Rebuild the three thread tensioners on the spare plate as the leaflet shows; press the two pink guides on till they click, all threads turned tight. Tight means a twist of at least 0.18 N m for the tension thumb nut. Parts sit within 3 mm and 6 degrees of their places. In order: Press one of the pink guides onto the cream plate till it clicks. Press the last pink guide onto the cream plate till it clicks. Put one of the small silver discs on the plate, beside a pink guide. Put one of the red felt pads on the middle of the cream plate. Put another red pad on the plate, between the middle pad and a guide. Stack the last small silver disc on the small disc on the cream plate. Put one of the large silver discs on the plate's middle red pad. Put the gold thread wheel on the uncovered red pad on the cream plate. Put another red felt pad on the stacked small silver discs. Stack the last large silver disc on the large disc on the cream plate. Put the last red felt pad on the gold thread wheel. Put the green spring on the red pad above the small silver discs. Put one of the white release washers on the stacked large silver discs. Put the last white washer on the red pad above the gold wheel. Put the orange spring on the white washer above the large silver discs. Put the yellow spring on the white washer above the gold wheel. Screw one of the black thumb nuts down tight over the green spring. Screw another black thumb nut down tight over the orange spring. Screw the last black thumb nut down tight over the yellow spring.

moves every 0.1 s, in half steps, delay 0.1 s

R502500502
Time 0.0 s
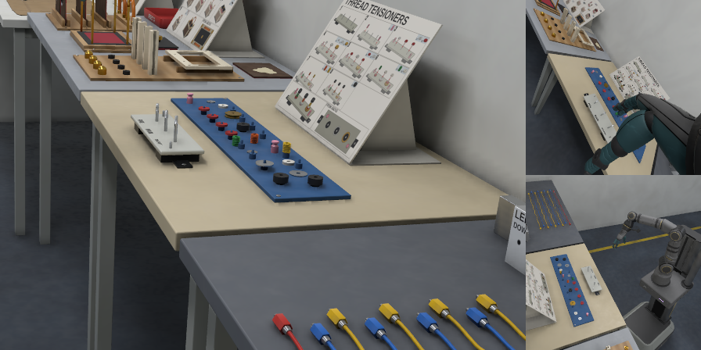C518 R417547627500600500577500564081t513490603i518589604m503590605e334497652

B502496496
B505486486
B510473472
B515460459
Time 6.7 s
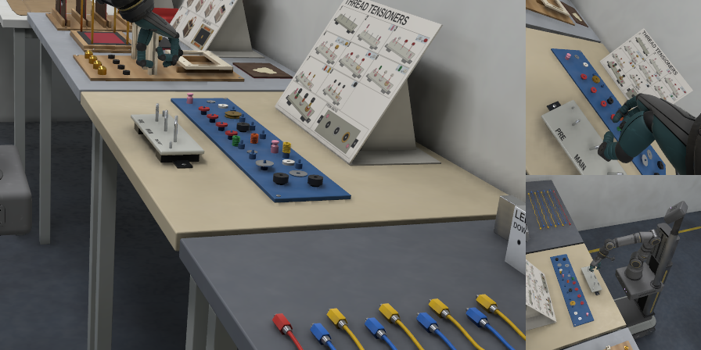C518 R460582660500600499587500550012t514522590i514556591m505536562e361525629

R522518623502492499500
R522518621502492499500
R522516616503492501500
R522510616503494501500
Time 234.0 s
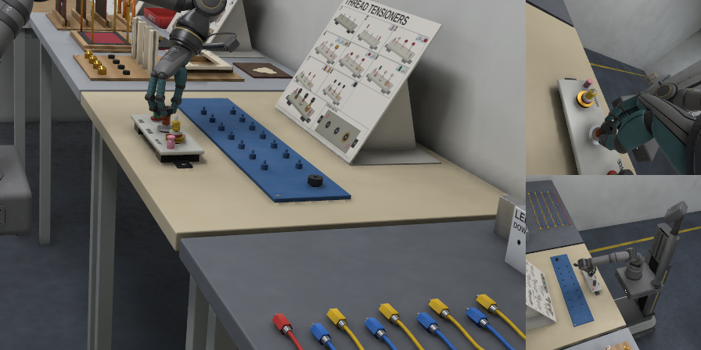C518 R465598650500600500435500424019t513523604i520554605m505555606e403542659

R499498498500418500500t500498500i500502500m500502500e446460480
R500498500500390500500t500498500i500502500m500503500
R500498500500380500500t499498500i500503500m500503500e426436436
R502500499500378500500
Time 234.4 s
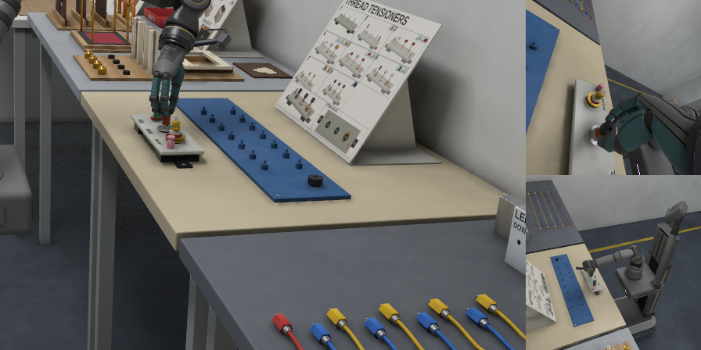C518 R464598650500600500471500404024t513520605i520556605m506557606e395536656

R502500499500376500500t499500500m500502499
R501500497500378500500t500501500m500500499
R499502498500378500500
R500504500500378500500e511486305
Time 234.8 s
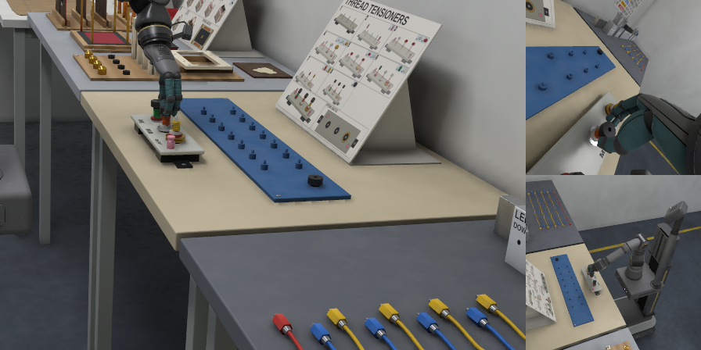C518 R464598650500600500547500412027t512520605i520558605m506559605e385525637

R503504501502378499500
R503498501501380497500
R502496499502380499500e508548344
R501498497500380500500
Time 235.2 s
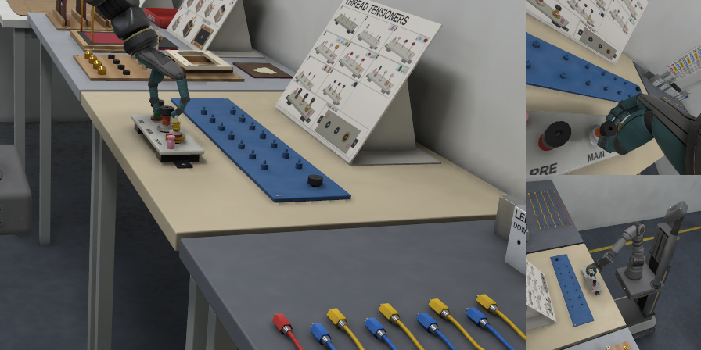C518 R464598650500600500595500470026t512520605i520558605m506559605e387525602

R501498497500380500500
R502500499502380499500
R504500498502380499500
R504500498500380500500
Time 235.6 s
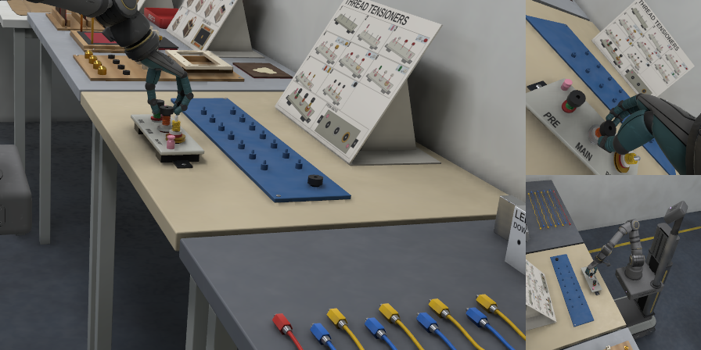C518 R464598650500600500590500545026t512520605i520558605m506559605e392540577

R502502499500378500500e595638453
R501502502500378500500
R501502502500378500500
R501500502500378500500e596572542
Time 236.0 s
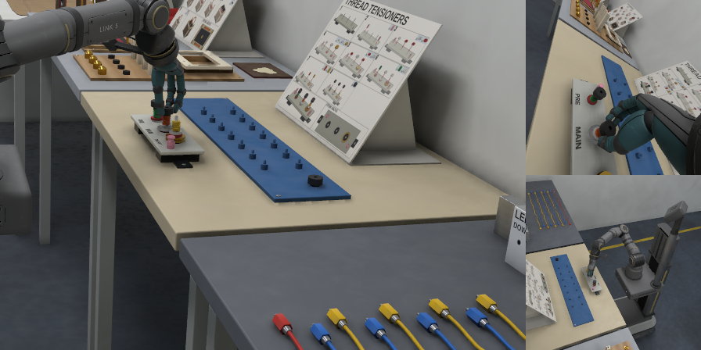C518 R464598650500600500533500594026t512520605i520559605m506559605e408565566

R502500499500378500500
R502500499500378500500
R500498500497378499500
R500498500497378499500e562480590
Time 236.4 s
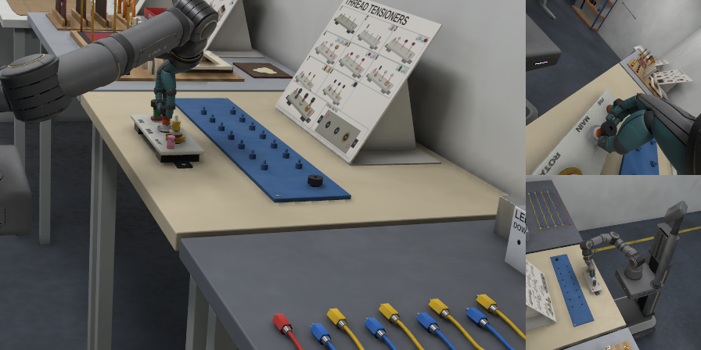C518 R465599650500600501458499591026t512520605i520559605m506559605e425575575

R500498500497378499500e543446592
R500496500499380498500e529422595
R501494502499384498500t500503500i500498500m500498500e503394597
R500494500499420498500t500506500i500495500m500495500e488406575
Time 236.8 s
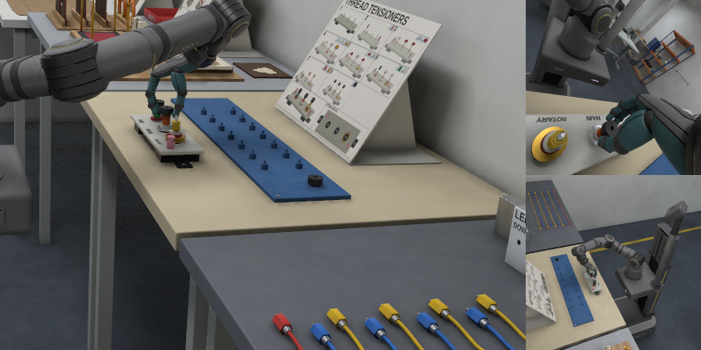C518 R464599650499600501406499535026t512520605i520559605m506559605e434569592

R501492497m500495500
Rt500500499i500495500m500495500e487470515
R501496497499502498500t500506498i499498499m500498499
R502500499499510498500t501516495i499495498m499494497
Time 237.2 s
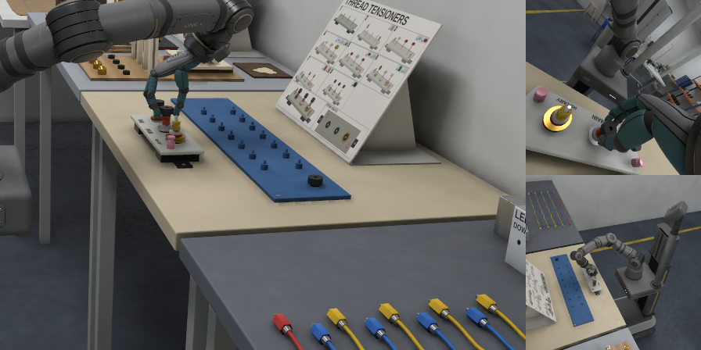C518 R464598650499600501400499501021t513522605i521555606m506555606e433557601

R502504499500522500500t502524492i498491497m499490495
R500502500500554500500t503525491i498489497m499488495
R500502500500588500500
R500500500500612500500
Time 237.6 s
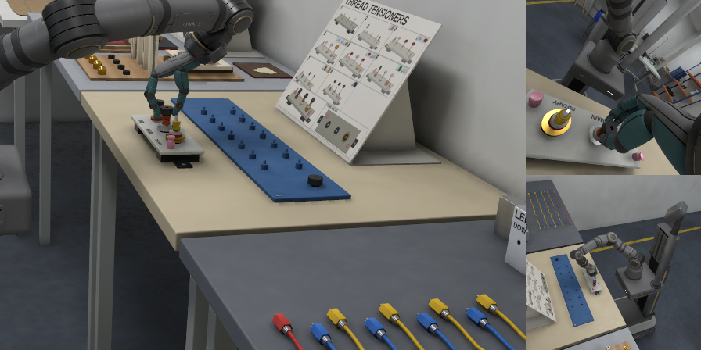C518 R465599650500600500401500515017t513525604i520554605m505555605e431555600

R500500500500618500500
R500500500500620500500
R500500500500620500500
R500500500503618501500
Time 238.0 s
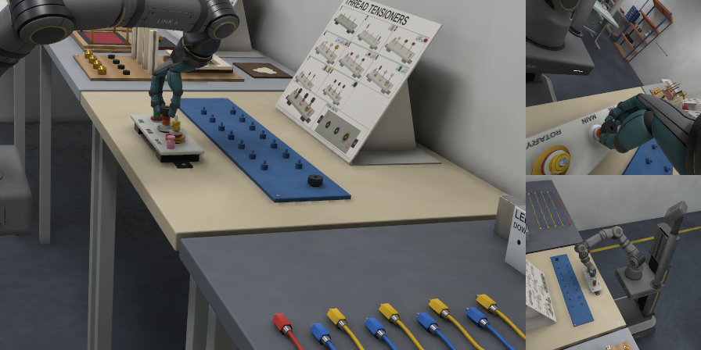C518 R464599650500600499436501577017t513525604i520554605m504555605e419547589

R500500500502618499500
R503500501502618499500
R503500501500620500500e387434542
R503498501500620500500
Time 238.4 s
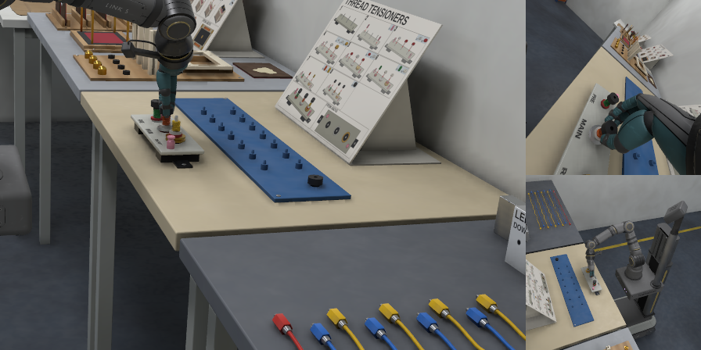C518 R464599650500600500506500600017t511525604i520554605m504555605e399535587

R504498500500618500500
R504502498502606499500
R505502497502592499500
R505500497500582500500t509523491m500488494e459488552
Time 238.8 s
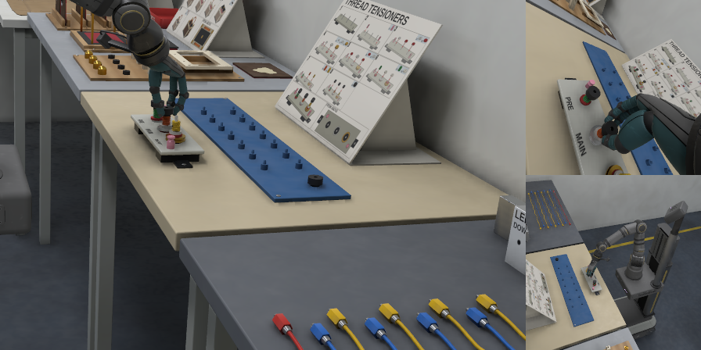C518 R464599651500600500572500570016t508525604i521553605m505555605e380525600

R505502496501576502500
R503500496500568500500t512523492i497490496
R504498498499548498500
Rt515522492m499487495
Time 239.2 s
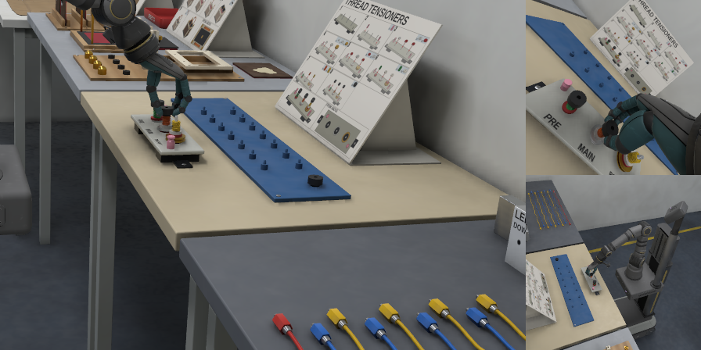C518 R464599651499600501596500528015t505527603i521553605m506555605e375524607

hold
Rt517523491
hold
R503498496500504500500
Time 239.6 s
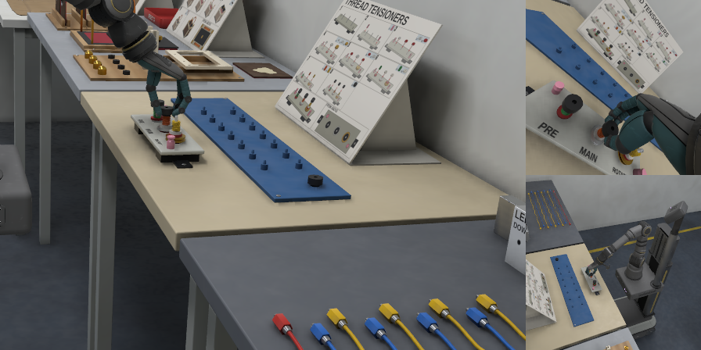C518 R464599651500600500598500518015t505526603i520553605m506555605e375524607

R503498496500518500500t518523491i498489496
R504498496500532500500
R505498497500530500500
R504498498
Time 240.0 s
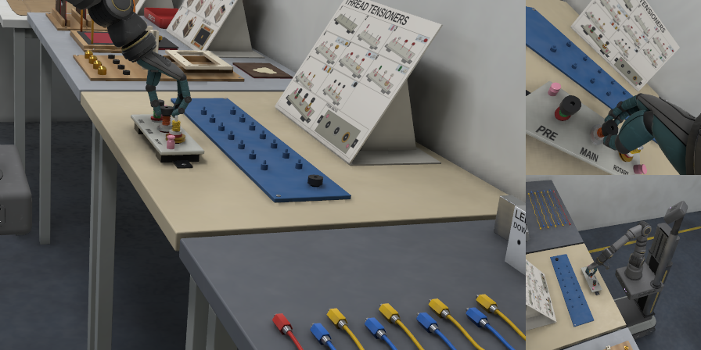C518 R464599650500600501600500510015t507526603i521553605m506555605e376524607

hold
hold
R504496498498490501500e505504482
R504492498498482501500t512518494i497491497m499490496
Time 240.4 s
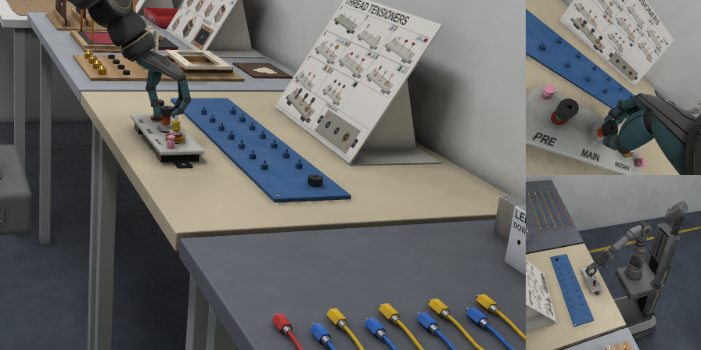C518 R464599650500600501600500503015t507526603i521553605m506555605e376524607

R504492498500482500500t505506499i499497499m500497499
Rt499500500i500501500m500501500
Rt500499500
R502496499t500499500i500501500m500502500
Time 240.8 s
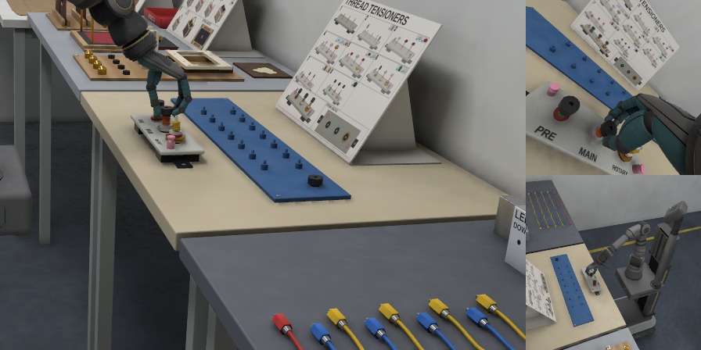C518 R464599650500600501599500513018t506525604i521554605m506555605e377524604

Rt501498500i500502500m500503500
Rt502494500i500506500m500506500
Rt504493500m500504500
Rt505496500i499503500m500502500
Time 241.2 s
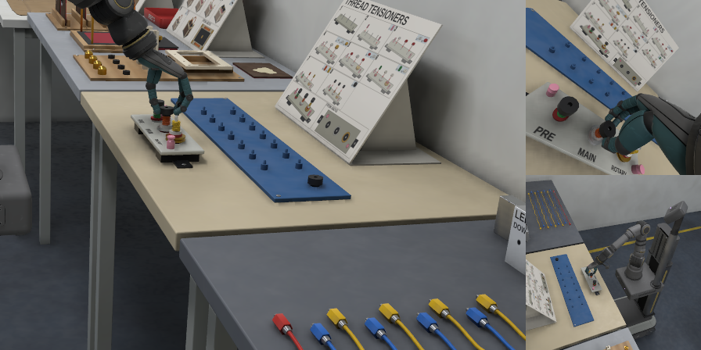C518 R464598650500600501599500513024t507521604i521557605m505559605e377524604

Ri499501500
hold
Rt501500500
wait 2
Rt501500500
hold
R502500499
hold
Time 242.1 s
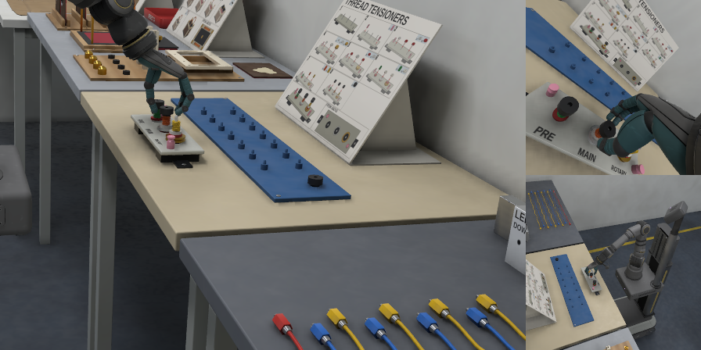C518 R464598650500600501599500513031t513517604i520560605m506561605e377524604

hold
R502498499e505500493
R502494499e505502488
R502488499e505504484
R502482499t500497500i500504500m500504500e503506483
R508470494e506508477
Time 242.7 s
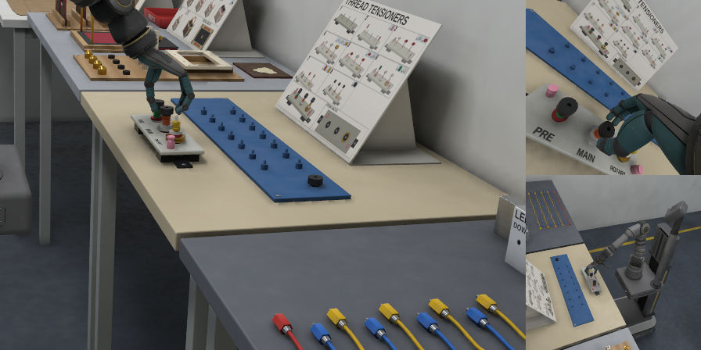C518 R464597650500600500599500513031t513517604i520560605m506561605e378525602

R522460485e512508474
R549464465500498500500
R577478444500496500500
R593492432500496500500
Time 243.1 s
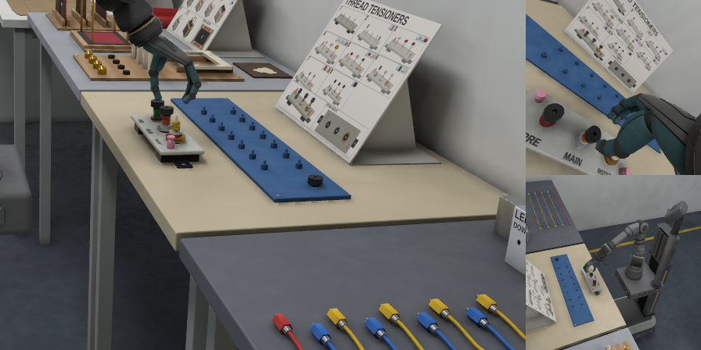C518 R468591647500600501599500513037t512515604i520564605m506565605e380526598

R599498429500496500500
R601498428499496498500
R601496428499496498500
R600498426499496498500
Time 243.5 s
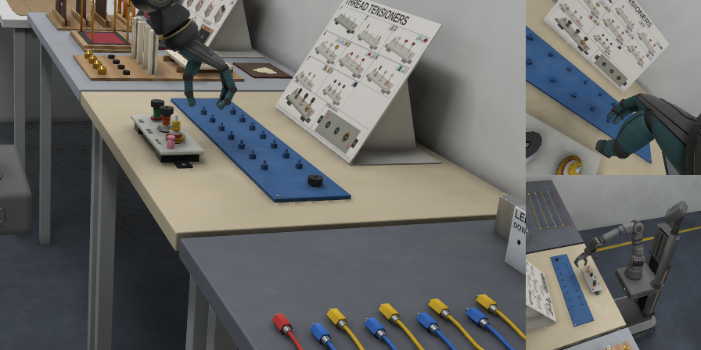C518 R485590635499600501599501516038t512515604i520564605m506565605e389526600

R600500426499496498500
R601502428499496498500
R601502428499496498500
R601502428499496498500
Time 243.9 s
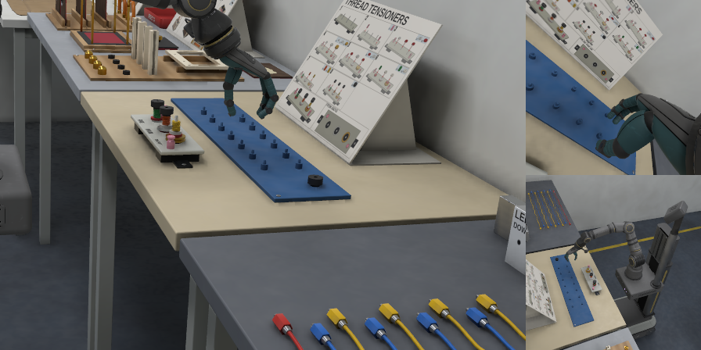C518 R504589622500600500598500519038t512515604i520564605m506565605e404534593

R600504426499496498500
R597514430499496498500
R593526434499496498500
R569540450
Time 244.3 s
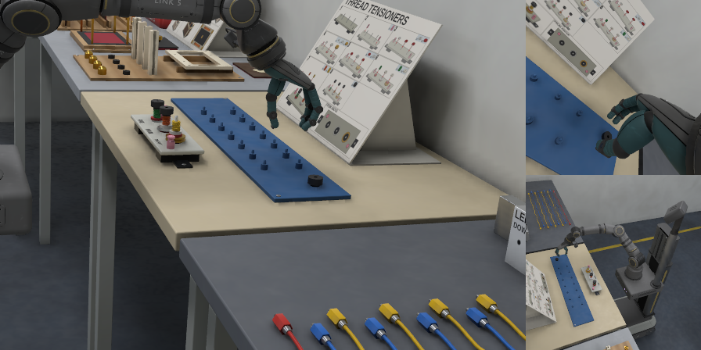C518 R522590608499600500598501522038t512515604i520564605m506565605e419547589

R544546467
R521538483499500498500
R508524494
hold
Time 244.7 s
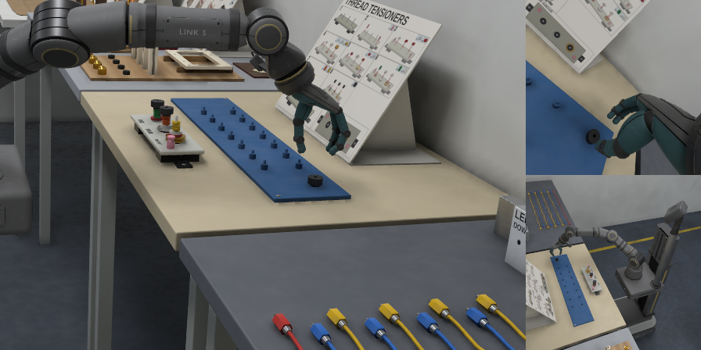C518 R531598601500600500597500523038t512515604i520564605m506565605e429557591

R500504500
hold
hold
R500514500
R501528502
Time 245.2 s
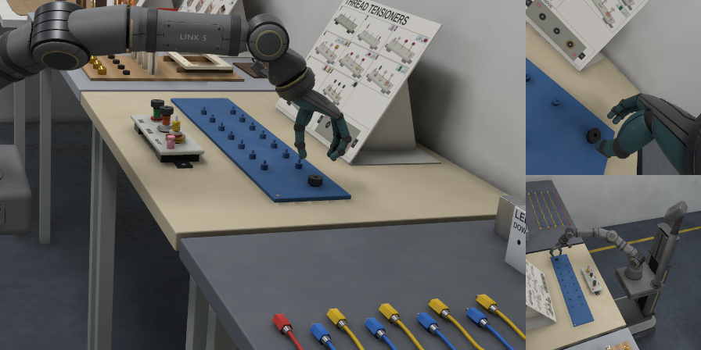C518 R532599601500600500597500523038t512515604i520564605m506565605e429558590

R501546502
R501552502e501518484
R500542500e502518486
R500528500t500503500i500498500m500498500e500512491
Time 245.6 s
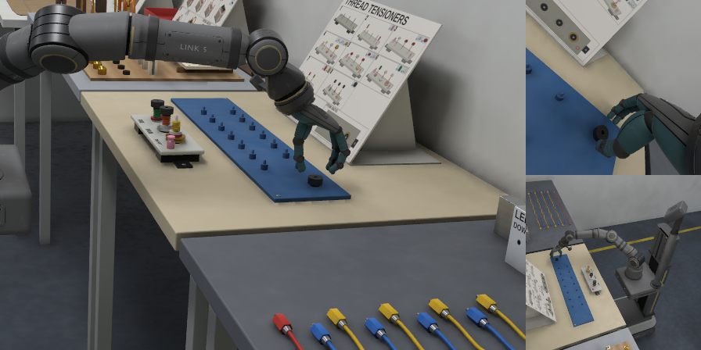C518 R532606601500600500597500523038t512515604i520564605m506565605e429559589

R500512500t500505500i500496500m500495500e501504497
R500506500i500496500e502502499
Rt500504500i500496500m500495500e502502499
Rt500503500i500496500m500495500
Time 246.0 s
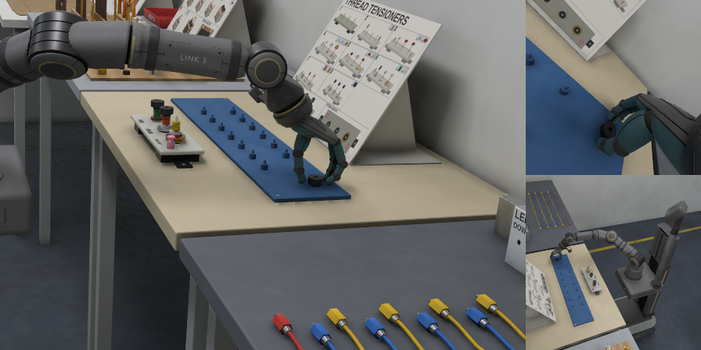C518 R532610601500600500597500523030t513518604i520561605m506561605e429561588

Rt500503500i500496500m500495500
Rt500503500i500496500m500495500
Rt500503500i500496500m500495500
Rt500498500i500496500m500501500
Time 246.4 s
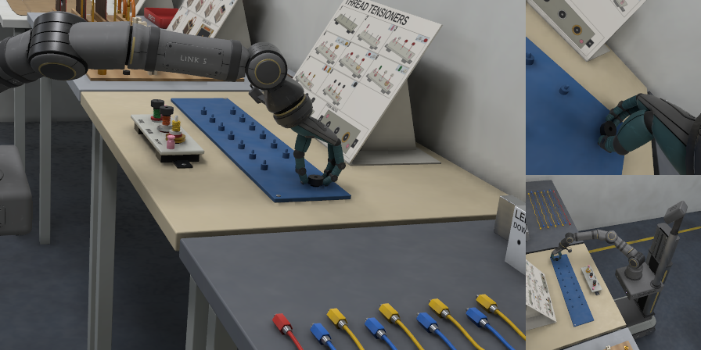C518 R532610601500600500597500523022t513521604i520556605m506556605e429561588

Ri500496500m500501500
Rt500503500i499500500m500497499
Rt501510498i499499499m500494498
Rt501509499m500496499
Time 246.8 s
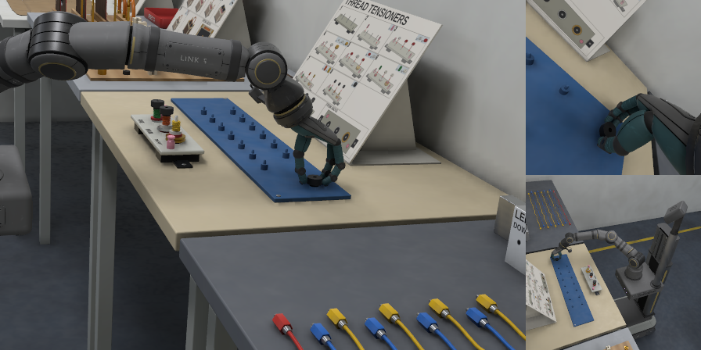C518 R532610601500600500597500523022t512520604i520553605m506555605e429561588

Rt501508498i500498499m500496499
Rt500509498i500496499
R500494500500498500500m499495498
R498484501500496500500t500509498i499496499m499494498
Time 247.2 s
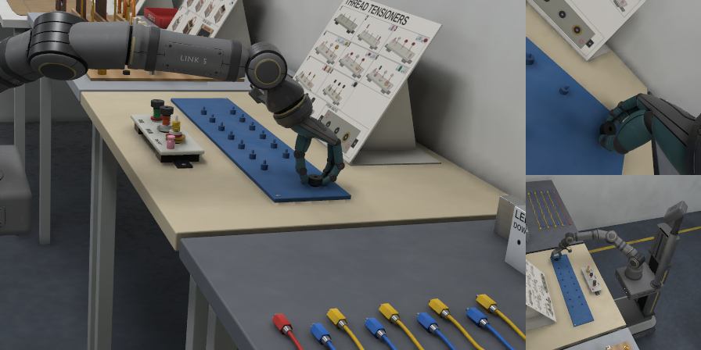C518 R532610601500600500597500523020t513522604i520554605m506554605e429561588

R496470502500490500500
R491458504500482500500i499496499
R476448514500472500500t501510498
R458444523500464500500
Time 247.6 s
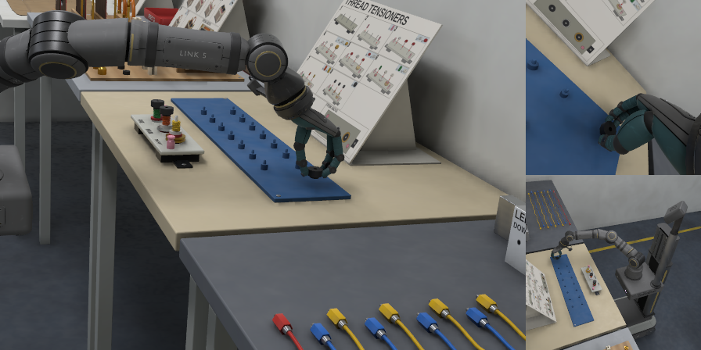C518 R531606601500600500596500529019t513522604i520554605m505554605e429561588

R438454533500460500500
R427468538501458502500t500512497i499495499m500494498
R423480542501458502500t500513496i499494498m500493497
R421486543501458502500i499493498m500492497
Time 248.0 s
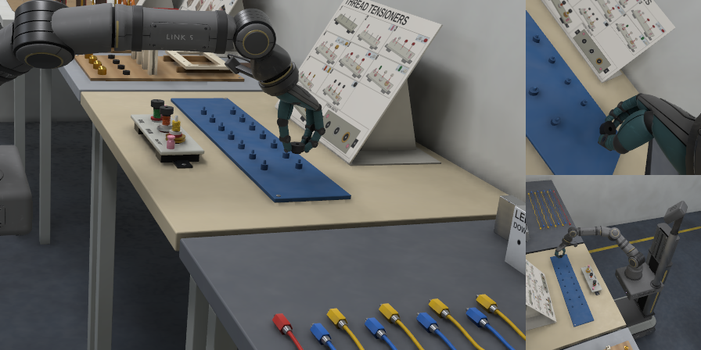C518 R521597607501600500586500551019t513523604i520554605m505554605e422556583

R420488542501458502500
R418488542501458502500
R419488544501456502500
R419488544501456502500e467500474
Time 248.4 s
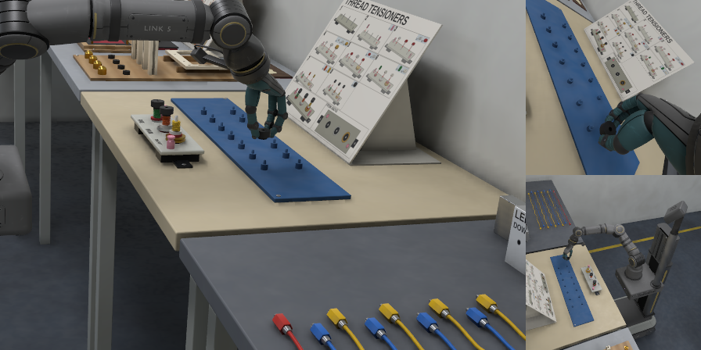C518 R507595614501600500570500571018t513523604i520554605m505553605e414552578

R421488543501458502500e472504474
R421486543501458502500
R421488543501458502500
R419488544501458502500
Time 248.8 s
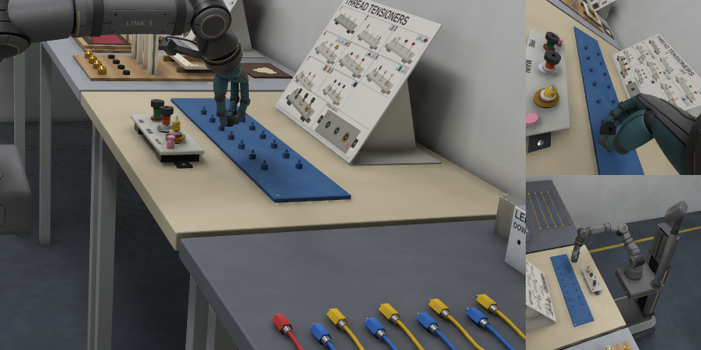C518 R492592622501600500548500587018t513523604i520554605m505553605e408552573

R419490544501458502500
R422492541501458502500
R434500534501464502500
R451506527501472502500
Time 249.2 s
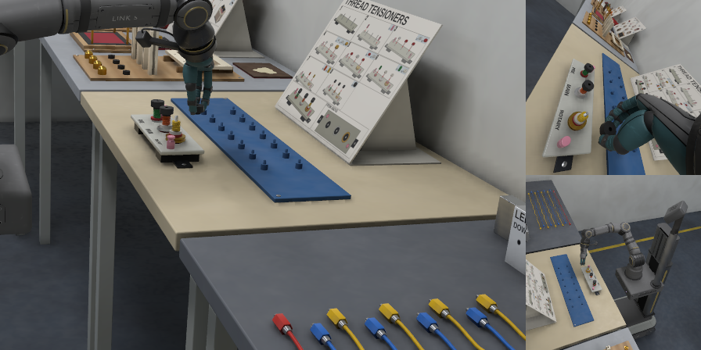C518 R477590630501600500524500597018t513523604i520554605m505553605e404552571

R470510517501482502500
R485510510501490502500
hold
hold
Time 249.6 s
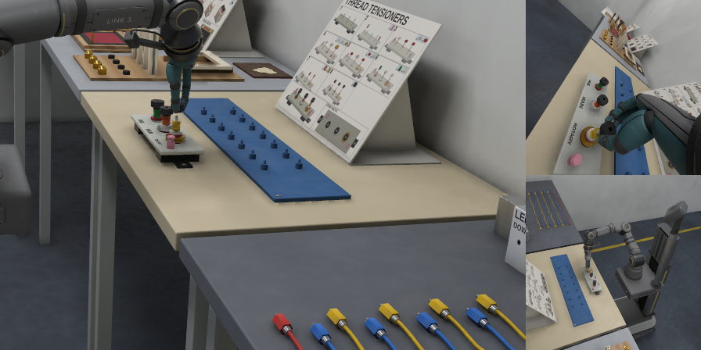C518 R471592634500600500510500599018t513523604i520554605m505553605e403554569

hold
R501502502t500515496
R499506503t500516495i499493498m500492497
R498510501
R500514500
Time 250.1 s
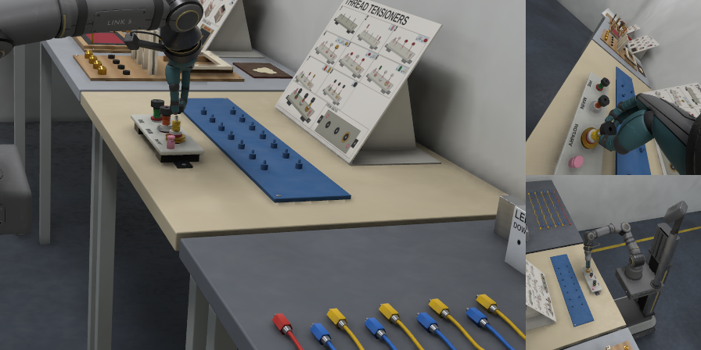C518 R470593634500600500510500600018t512523604i520554605m505553605e403554569

R502512499
R503510501
R500506500
hold
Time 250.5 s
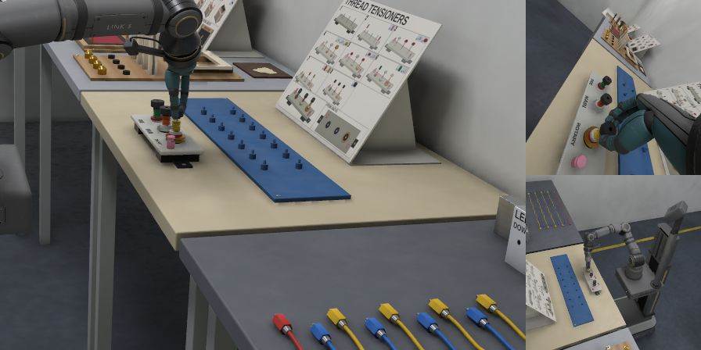C518 R470595634500600500510500600018t512523604i520554605m506554605e403554569

hold
R500502500498542501500
R500500500498586501500t502516495m499491496
R500500500500618500500
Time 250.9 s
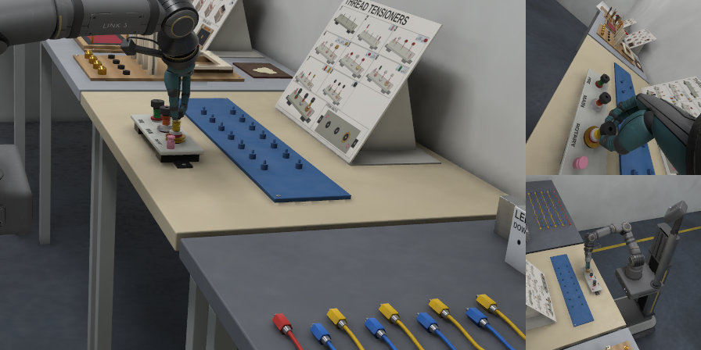C518 R470595634500600500524500597018t511523604i520553605m506554605e401553569

R500498500500624500500
R500498500500624500500
R500498500500624500500
R500502500500620500500e442430649
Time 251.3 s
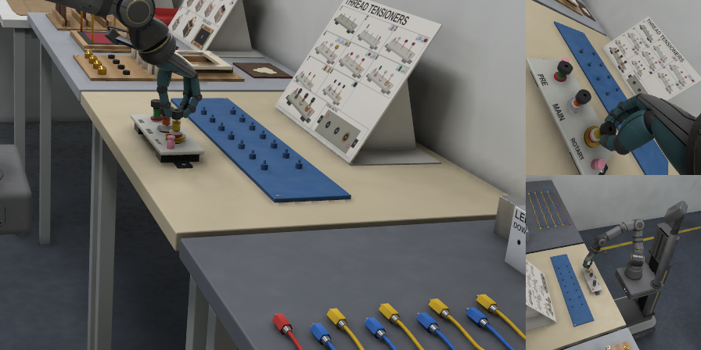C518 R470595634500600500585500553018t511523604i520554605m505554605e382534582

R500504500500616500500t503515496i499492498m500490496e474458615
R500504500500616500500e507478577
R500502500500620500500e534486559
R501502502500624500500e552490566
